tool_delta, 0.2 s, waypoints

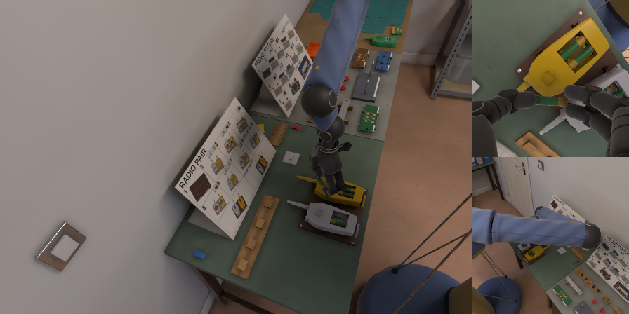R 172 890 567, 1 100 -3, 35 -3 -94, 39, tips 0 -31 159, 15 28 159, -15 33 161. Base. Camera 979, -12 78 62, 99 15 0

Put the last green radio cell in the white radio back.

R499542500499501456486t500503499i500500500m500495499 B500500500
